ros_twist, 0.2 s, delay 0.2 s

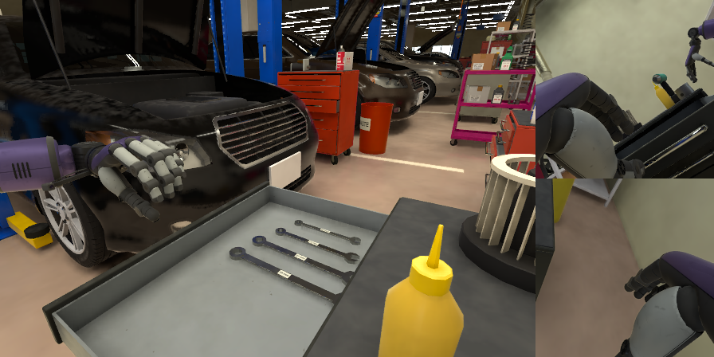R 721 -634 801, 0 0 -100, 100 0 0, 168, tips 26 -18 216, 37 182 218, 7 183 219, -22 184 213, -49 181 180. L 483 473 725, 51 -64 -57, -36 45 -82, 52, tips 26 -43 217, 37 -121 219, 7 -121 219, -22 -122 213, -48 -125 192. Camera 568 -175 1014, 26 89 -37, 96 -29 -3

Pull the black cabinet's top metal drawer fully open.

finished: true
